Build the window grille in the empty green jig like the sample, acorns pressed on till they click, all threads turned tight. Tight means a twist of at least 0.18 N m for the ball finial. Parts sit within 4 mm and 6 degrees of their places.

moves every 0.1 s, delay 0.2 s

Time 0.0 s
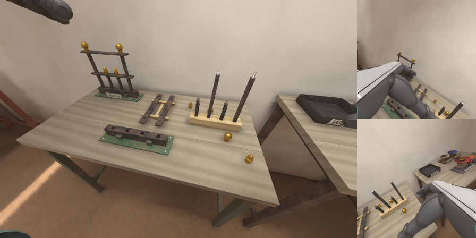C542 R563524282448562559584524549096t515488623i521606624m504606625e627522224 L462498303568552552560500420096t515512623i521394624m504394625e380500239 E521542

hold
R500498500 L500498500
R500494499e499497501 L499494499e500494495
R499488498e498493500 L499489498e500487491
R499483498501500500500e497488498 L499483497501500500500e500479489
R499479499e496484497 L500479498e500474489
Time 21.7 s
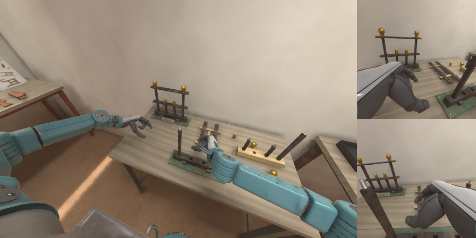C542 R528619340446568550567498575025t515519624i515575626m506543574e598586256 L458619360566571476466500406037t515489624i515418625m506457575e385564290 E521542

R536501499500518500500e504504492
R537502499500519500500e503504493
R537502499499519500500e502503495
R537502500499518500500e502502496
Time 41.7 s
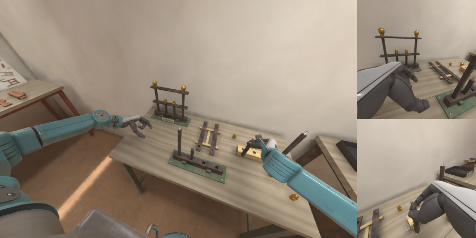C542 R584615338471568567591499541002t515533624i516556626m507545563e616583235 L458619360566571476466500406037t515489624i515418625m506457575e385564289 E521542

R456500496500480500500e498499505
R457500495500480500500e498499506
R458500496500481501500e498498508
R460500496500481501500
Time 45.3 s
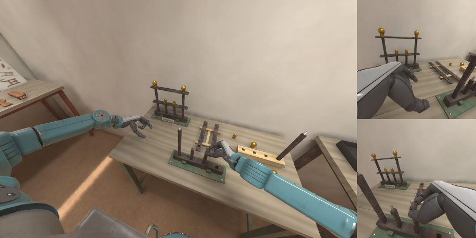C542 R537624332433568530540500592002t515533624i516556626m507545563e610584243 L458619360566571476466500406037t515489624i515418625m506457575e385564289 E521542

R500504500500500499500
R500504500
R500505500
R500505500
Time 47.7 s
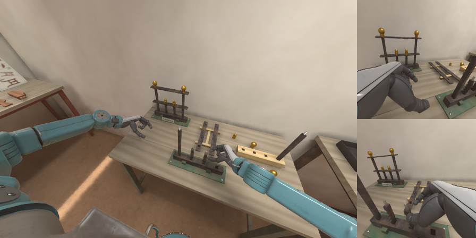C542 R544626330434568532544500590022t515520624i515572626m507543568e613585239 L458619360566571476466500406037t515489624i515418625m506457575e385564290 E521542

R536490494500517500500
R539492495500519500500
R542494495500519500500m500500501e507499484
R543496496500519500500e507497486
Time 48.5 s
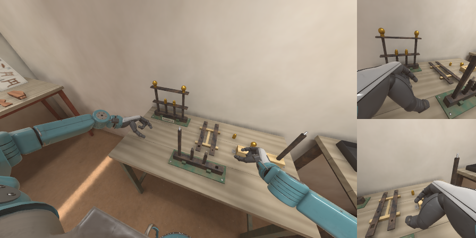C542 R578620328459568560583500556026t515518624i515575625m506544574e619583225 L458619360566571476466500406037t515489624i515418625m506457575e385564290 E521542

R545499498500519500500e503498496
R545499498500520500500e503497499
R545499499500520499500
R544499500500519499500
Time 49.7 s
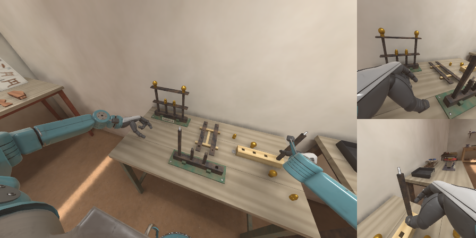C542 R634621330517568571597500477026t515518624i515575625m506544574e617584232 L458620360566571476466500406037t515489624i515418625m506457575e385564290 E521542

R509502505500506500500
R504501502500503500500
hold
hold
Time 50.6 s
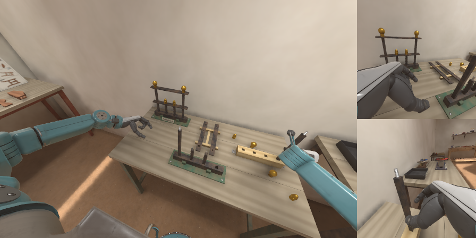C542 R639623333524568569594500466022t515521624i515572625m506544574e613585237 L458620360566571476466500406037t515489624i515418625m506457575e385564290 E521542

R504510509t500503500i500495500
R504510509t500503500i500495500
R503508507501500500500t500503500i500495500
R502505504t500503500i500495500
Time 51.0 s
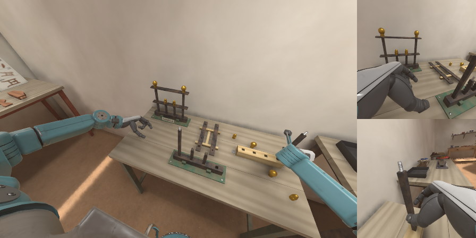C542 R640627337525568568594500466016t515524624i516567626m506544574e610586241 L458620360566571476466500406037t515489624i515418625m506457575e385564290 E521542

R501502502t500503500i500495500
Rt500504500i500494500
Rt500504500i500494500
Rt500504500i501494500
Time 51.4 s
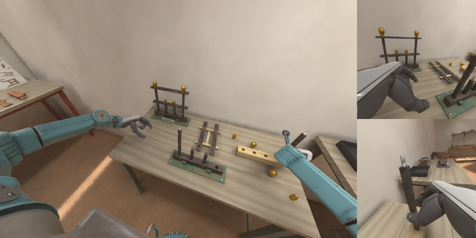C542 R641628338525568569594500466010t515527624i516561626m506544574e609586242 L458620360566571476466500406037t515489624i515418625m506457575e385564290 E521542

Rt500504500i501494499
Rt500499500i501495500
Rt500506498i501492497m500500499
Rt501514496i502486494m500500497
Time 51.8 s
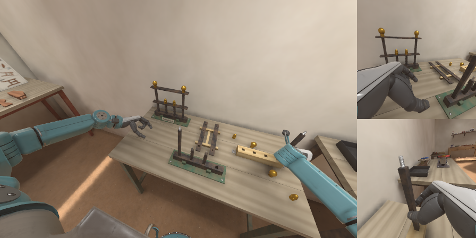C542 R641628338525568569594500466005t515530624i516556626m506544574e609586242 L458620360566571476466500406037t515489624i515418625m506457575e385564290 E521542

Rt502521493i503482491
Rm500500497
Ri503482492m500500497
R500499500m500500497
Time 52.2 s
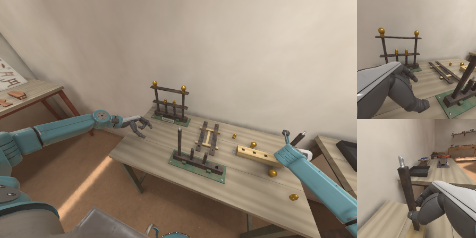C542 R641628338525568569594500466003t515531624i516554625m506544571e609586242 L458620360566571476466500406037t515489624i515418625m506457575e385564290 E521542

R500497500m500500497
R499493501
R499490501t501519494i493481491m500500497
R499485501e506494500
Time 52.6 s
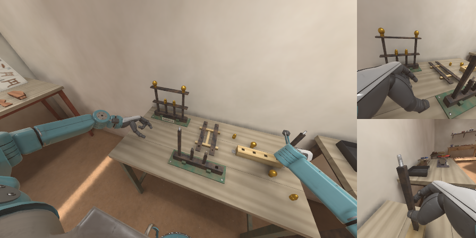C542 R641628337525568569594501465003t517531624i527553625m506544567e609586242 L458620360566571476466500406037t515489624i515418625m506457575e385564290 E521542

R499480501t504520493m500500497e507492500
R499478500t508520494i499482492m500501497e507492499
R499477499
R498475499500498500500
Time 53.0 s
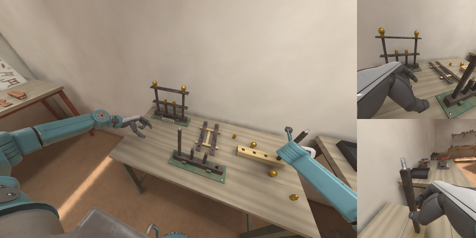C542 R641622338525568569594500465003t512531624i519554625m506544564e612584242 L458619360566571476466500406037t515489624i515418625m506457575e385564290 E521542

R495478499500495500500
R491483498500492500500t509520493
R488488497500490500500
R483491497500487500500
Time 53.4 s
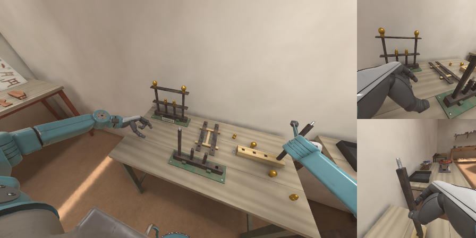C542 R639613338521568571596500472003t514532624i518555626m506545563e615581239 L458620360566571476466500406037t515489624i515418625m506457575e385564290 E521542

R477495497500484500500
R472498497500482500500e510496483
R469500496500481500500e510495484
R466499496500481500500e508496485
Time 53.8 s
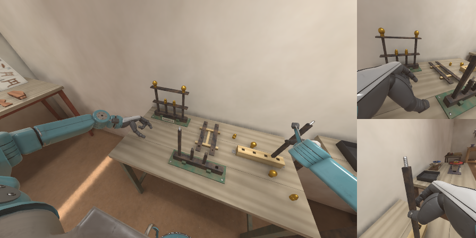C542 R629611336505568573600500493003t516531624i518555626m506545563e619580233 L458620360566571476466500406037t515489624i515418625m506457575e385564290 E521542

R464499495500481500500e506497487
R462500495500481500500t508520493e505497489
R462500495500482500500e504497491
R461499496500482500500
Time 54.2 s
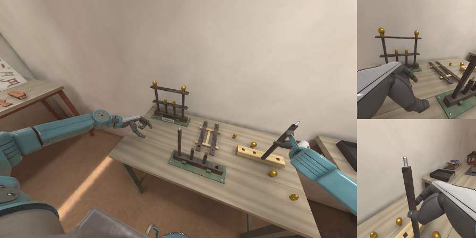C542 R613611335485568572598500520003t516531624i518555626m506545563e622578227 L458619360566571476466500406037t515489624i515418625m506457575e385564290 E521542

R461499496500481501500
R460500495500481501500
R460500495500481500500
R460500496500481500500
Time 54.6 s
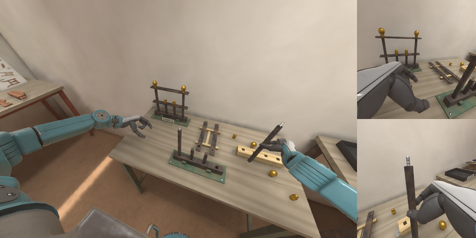C542 R596611332467568565589500546004t519531624i518555626m506545563e622578224 L458619360566571476466500406037t515489624i515418625m506457575e385564290 E521542

R461499496500482500500e502496503
R461498496500482501500e502495505
R462499496500481501500e501496506
R463499496500481500500t503520493e500497507
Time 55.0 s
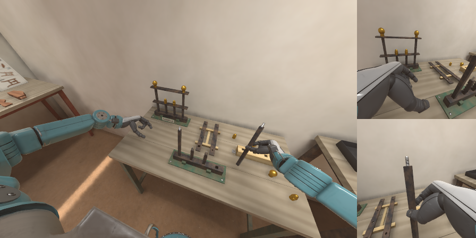C542 R579611330451568554574500568004t519531624i518555626m506545563e623577225 L458619360566571476466500406037t515489624i515418625m506457575e385564289 E521542

R465500496500482500500e500496509
R468500497500482501500e500495510
R472502497500483501500e500494510
R477503498500485500500e500494510
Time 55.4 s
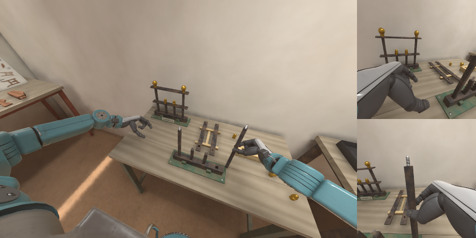C542 R563611328438568539553500585004t519531624i518555626m506545563e623576229 L458619360566571476466500406037t515489624i515418625m506457575e385563289 E521542

R482504498500488500500e499495509
R488505499500491500500e499496507
R493506499500494500500e499498505
R497505499500497500500e500499503
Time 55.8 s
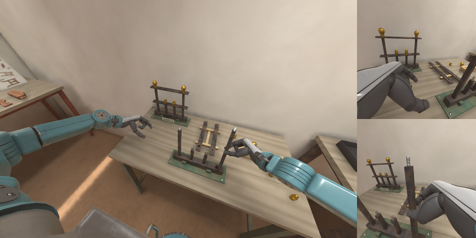C542 R555614327432568527537500593004t519531624i518555626m506545563e622574233 L458619360566571476466500406037t515489624i515418625m506457575e385564289 E521542

R499504499
R500502500
hold
hold
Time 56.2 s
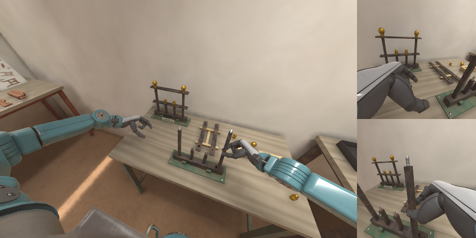C542 R554615327431568525534500594004t519531624i518555626m506545563e622574233 L458619360566571476466500406037t515489624i515418625m506457575e385563289 E521542

hold
R500499500502499500500
R500499499505497499500
R500499499508495498500
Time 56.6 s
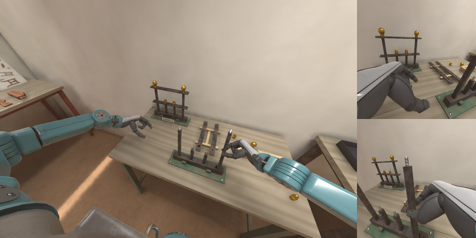C542 R554616327431568525534499594004t519531624i518555626m506545563e622575233 L458619360566571476466500406037t515489624i515418625m506457575e385563289 E521542

R500499499511494498500
R500500499510495498500
R500500499507497499500
hold
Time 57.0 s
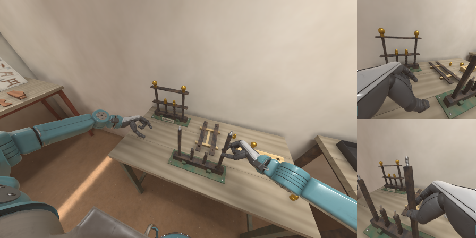C542 R554616327431566529526485595004t519531624i518555626m506545563e622577230 L458619360566571476466500406037t515489624i515418625m506457575e385563289 E521542

R500499500501499500500t502520493
hold
hold
hold
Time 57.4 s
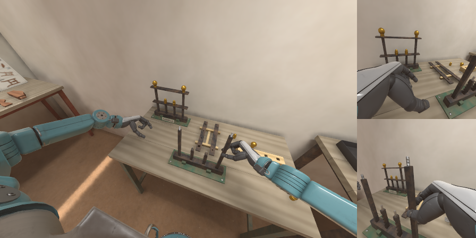C542 R554616327431566530525482595004t518531624i518555626m506545563e622577230 L458619360566571476466500406037t515489624i515418625m506457575e385563289 E521542

R500499500
R500499501
R500500501
R500502501
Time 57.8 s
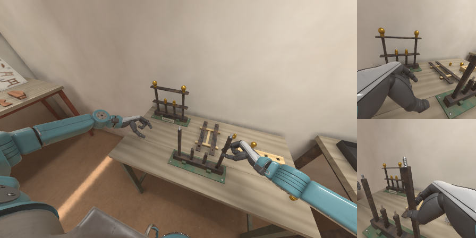C542 R554616327431566530525482595003t517531624i518555626m506545563e622577230 L458619360566571476466500406037t515489624i515418625m506457575e385563289 E521542

R500503500
R500504500
R500504499
R501505499
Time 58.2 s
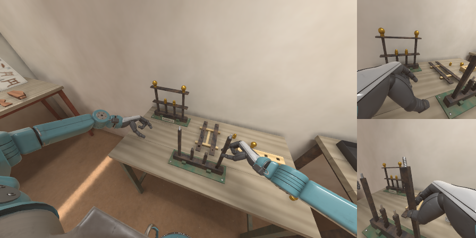C542 R553617327431566530525482595003t517531624i518555626m506545563e621578230 L458619360566571476466500406037t515489624i515418625m506457575e385563289 E521542

R501506499
R500499500500500500500
R501498500
hold
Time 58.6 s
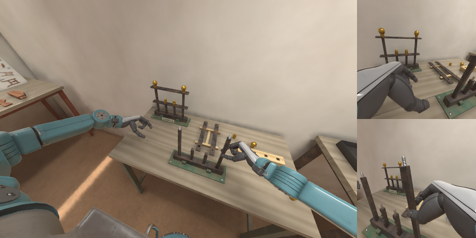C542 R553618327430565530524482595003t518532624i518555626m506545563e621579230 L458619360566571476466500406037t515489624i515418625m506457575e385563290 E521542

hold
hold
hold
R501499500500501499500
R500498500
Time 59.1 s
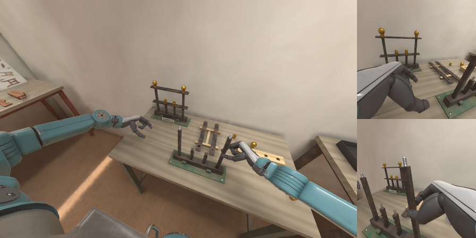C542 R554617327430565530524482595003t518532624i518555626m506545563e621578230 L458619360566571476466500406037t515489624i515418625m506457575e385563289 E521542

R500497500500500500500
hold
R500498500
hold
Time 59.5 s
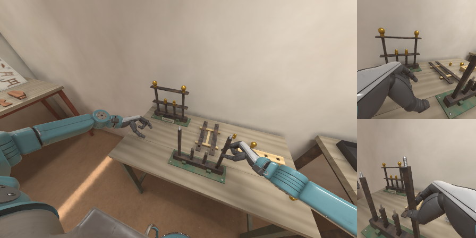C542 R554617327431566530525482595003t517532624i518555626m506545563e621578230 L458619360566571476466500406037t515489624i515418625m506457575e385563289 E521542

R500498500
hold
hold
R499499498500501500500
R498499497500502500500
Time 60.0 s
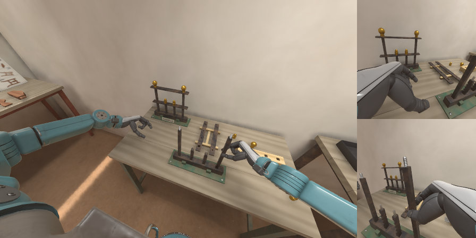C542 R554617327431566530525482595003t517532624i518555626m506545563e621578230 L458619360566571476466500406037t515489624i515418625m506457575e385563289 E521542

R497499496500502500500
R497499496500503500500
R497498496500503500500
R498498497500503500500
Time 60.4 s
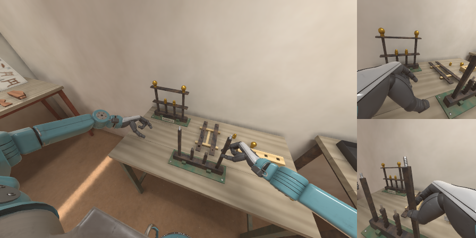C542 R553617326432566533528482594003t517532624i518555626m506545563e620581228 L458619360566571476466500406037t515489624i515418625m506457575e385563289 E521542

R500499498t505519493i502482492
R500499499
Ri499480491
Ri493479489
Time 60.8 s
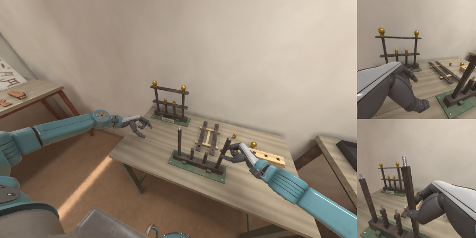C542 R552616325433566534530482594002t518532624i528553626m506545563e619582227 L458619360566571476466500406037t515489624i515418625m506457575e385563289 E521542

Rt510518494i493480490
R500499500t512516495i498484493
R500497500t507516495i501488495
R500495500t501515495i501490496
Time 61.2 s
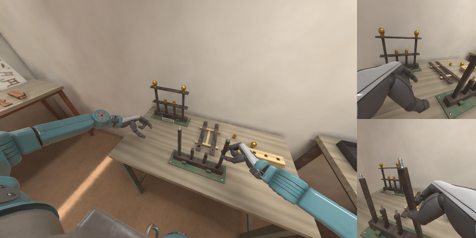C542 R552616325433566534530482594004t520530624i517554625m506545563e619582227 L458619360566571476466500406037t515489624i515418625m506457575e385563289 E521542

R500493499t498514496
R500493499t499512496
R500494500t499512497i502489496
R500496500t500511497
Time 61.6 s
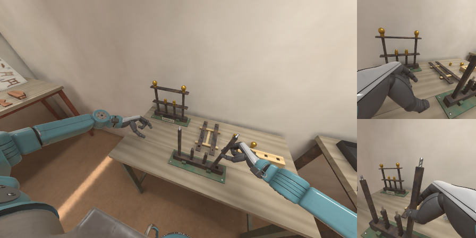C542 R552614325433566534530482594004t520532624i516555626m506545563e620581227 L458619360566571476466500406037t515489624i515418625m506457575e385563289 E521542

hold
hold
hold
hold
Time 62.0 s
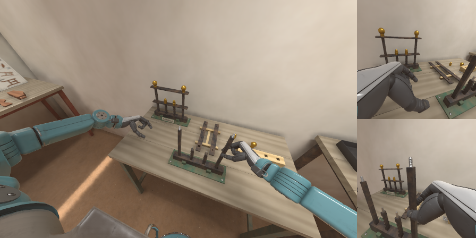C542 R552614325433566534530482594004t518531624i516555626m506545563e620581227 L458619360566571476466500406037t515489624i515418625m506457575e385563289 E521542

hold
Rt501514496i502487495
R501499501500499499500i502486495
R501499501499499497500t501516495i502485494
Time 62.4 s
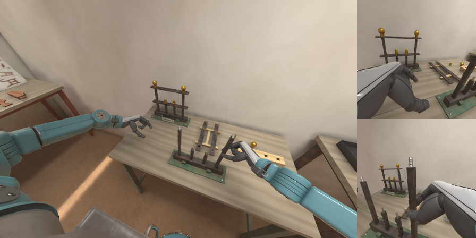C542 R552614325433566534530482594004t518531624i516555626m506545563e620581227 L458619360566571476466500406037t515489624i515418625m506457575e385563289 E521542

R501499501499499496500
R500500502499499496500
R500500502499499495500
R500500502498499495500
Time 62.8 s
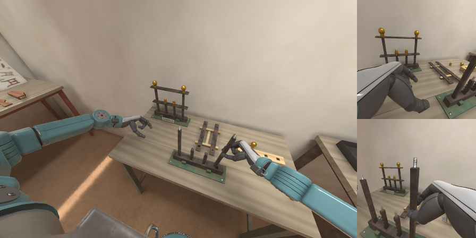C542 R553614326436569533528482594003t517531624i516555626m506545563e621579229 L458619360566571476466500406037t515489624i515418625m506457575e385563289 E521542

R501500502498498495500
R501500502499498495500
R501500502499499496500
R500500501499500497500
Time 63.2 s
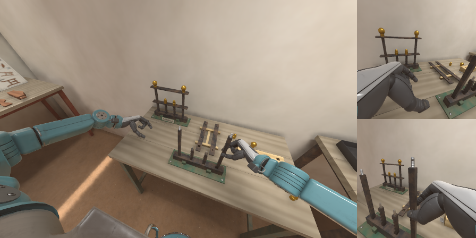C542 R553615326440575530525482595003t517531624i516555626m506545563e621577232 L458619360566571476466500406037t515489624i515418625m506457575e385563289 E521542

hold
hold
hold
R499499500
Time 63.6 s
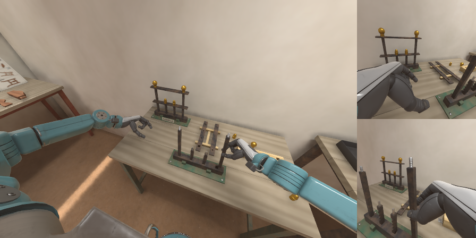C542 R553615327442576529524482595003t517531624i516555626m506545563e621577233 L458619360566571476466500406037t515489624i515418625m506457575e385563289 E521542

R498499500t501516495i503485494
R496500500500501500500
R495501499
R495501499500501500500
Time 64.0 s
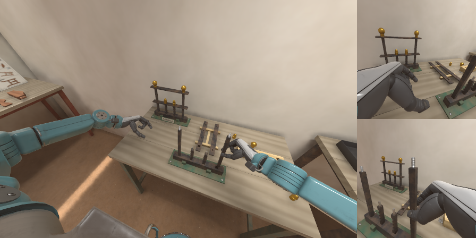C542 R552615327442576529525482595003t517532624i517555626m506545563e620578233 L458619360566571476466500406037t515489624i515418625m506457575e385563289 E521542

R496500500500502500500
R496500500
R496500499
hold
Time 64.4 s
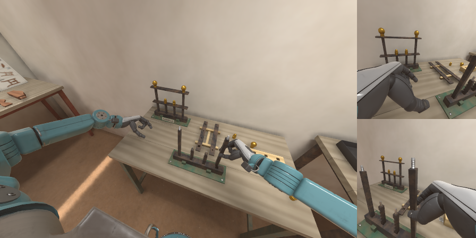C542 R550616327443576530527482595003t516532624i517555626m506545563e619580233 L458619360566571476466500406037t515489624i515418625m506457575e385563289 E521542

hold
hold
R500499499500502500500
R500499497500504500500
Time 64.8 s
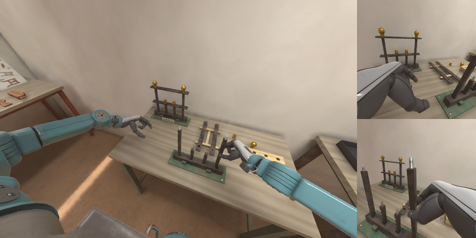C542 R550616326443576530527482595003t516532624i517555626m506545563e618580233 L458619360566571476466500406037t515489624i515418625m506457575e385563289 E521542

R499499495500505500500
R499500494500506500500
R499499495500506500500
R499499496500504500500
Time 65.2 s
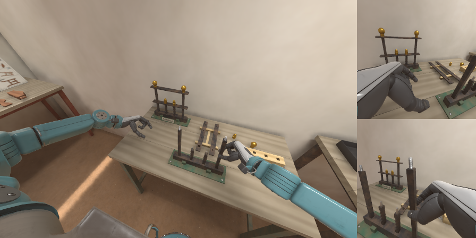C542 R550616325445576534533482593003t516532624i517555626m506545563e617583232 L458619360566571476466500406037t515489624i515418625m506457575e385563289 E521542

hold
hold
hold
hold
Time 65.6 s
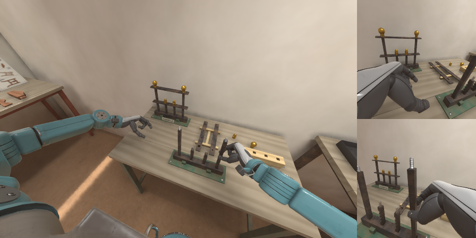C542 R549616324447576536536482591003t516532624i517555626m506545563e616584231 L458619360566571476466500406037t515489624i515418625m506457575e385563289 E521542

hold
R501499499
R502499498
R502500498
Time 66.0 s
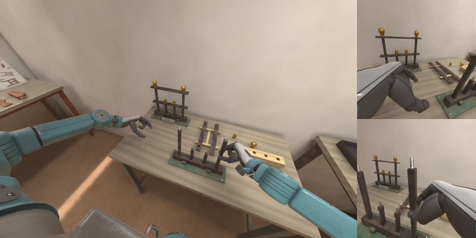C542 R549616324447576536536482591003t516532624i517555626m506545563e617584231 L458619360566571476466500406037t515489624i515418625m506457575e385563289 E521542

R501501499e501498500
R501503500e501499501
R501504500e500501500
R501505500e499501499
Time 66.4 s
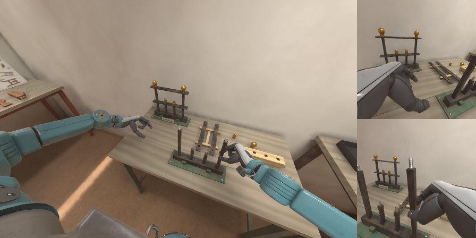C542 R550617324446576536536482591003t516532624i517555626m506545563e617584230 L458619360566571476466500406037t515489624i515418625m506457575e385563289 E521542

R501504501499500501500e499500500
R502503501498501502500e500499501
R503503502498500502500e501498502
R504502503498500502500e502497502
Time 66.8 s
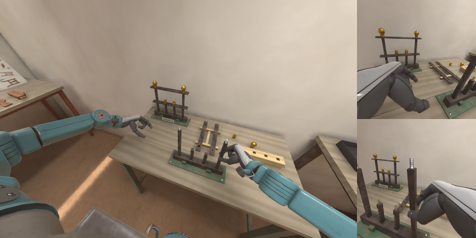C542 R550619324446576535537484592003t516532624i517555626m506545563e617585230 L458619360566571476466500406037t515489624i515418625m506457575e385563290 E521542

R504502503497500503500e501496503
R504502503497500503500e501496502
R504503503498500502500e501497503
R504503503498500502500e501497503
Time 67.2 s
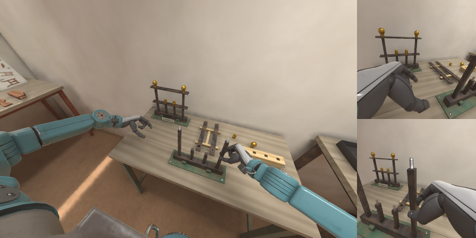C542 R552620325443575532537489592003t516532624i517555626m506545563e617583231 L458619360566571476466500406037t515489624i515418625m506457575e385563289 E521542

R503502503498500503500e501497503
R503502502498500502500
R502504500
R500504500
